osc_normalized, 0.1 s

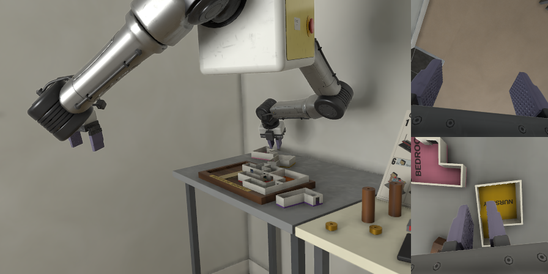R 184 -694 90, -2 -45 -89, -100 4 0, 22. L 561 0 233, 0 -16 -99, -98 18 -3, 94. Base. Camera -282 861 462, 45 -87 -20, -89 -44 -6

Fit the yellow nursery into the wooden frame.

[0.007, -0.014, -0.031, -0.002, 0.002, -0.010, 0.54, 0.000, 0.000, 0.000, 0.000, 0.000, 0.000, -1.00, 0.000, 0.000, 0.000]
